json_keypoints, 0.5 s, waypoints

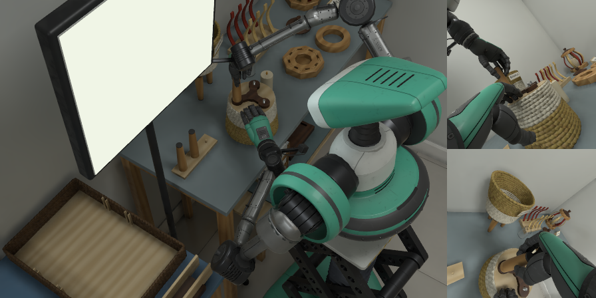R 542 -85 242, 0 0 -100, 74 -67 0, 16, tips 13 31 124, 21 63 125, 4 62 125, -13 58 122, -28 60 109. L 443 -79 115, 64 -41 -65, -59 28 -75, 79, tips 15 0 124, 21 -94 125, 4 -94 126, -13 -94 121, -28 -95 107. Base. Camera -351 832 1506, 45 -43 -78, -72 -69 -4
{"right": {"points": [542.1, -85.2, 362.4, 528.2, -73.0, 242.4, 554.9, -97.2, 242.3], "thumb": [13.5, 31.4, 123.6], "index": [21.1, 62.9, 125.1], "middle": [4.0, 61.9, 125.1], "ring": [-12.7, 57.7, 122.0], "little": [-27.9, 59.6, 109.0]}, "left": {"points": [366.7, -29.0, 193.2, 413.7, -64.8, 77.6, 472.2, -92.3, 152.0], "thumb": [15.2, -0.3, 124.1], "index": [21.2, -93.7, 125.5], "middle": [4.5, -94.0, 125.5], "ring": [-12.9, -94.4, 121.5], "little": [-28.0, -95.4, 106.8]}, "base": [0.0, 0.0, 0.000]}

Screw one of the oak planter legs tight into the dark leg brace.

{"right": {"points": [545.0, -84.0, 362.0, 528.4, -72.2, 242.3, 558.2, -95.7, 241.8], "thumb": [13.5, 29.9, 123.7], "index": [21.0, 64.4, 125.3], "middle": [3.8, 63.5, 124.9], "ring": [-12.7, 59.2, 122.0], "little": [-27.9, 61.1, 109.0]}, "left": {"points": [367.7, -28.5, 189.1, 417.2, -66.1, 78.3, 467.6, -89.8, 140.2], "thumb": [15.2, 0.2, 124.7], "index": [21.4, -92.4, 125.7], "middle": [4.7, -79.9, 124.0], "ring": [-13.0, -94.2, 121.5]}, "base": [0.1, 0.0, 0.000]}
